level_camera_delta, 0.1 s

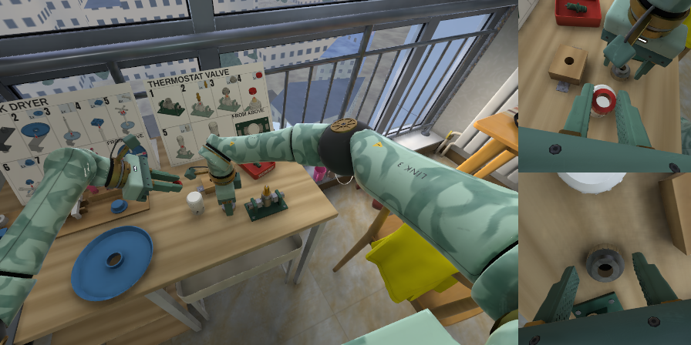R -95 564 391, 1 100 1, -21 -1 98, 60. L -222 454 376, 69 64 33, 43 0 -90, 25. Camera 595, 0 74 67, 100 0 0

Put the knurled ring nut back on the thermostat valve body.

R500515501500500500500 L500500500500500500475
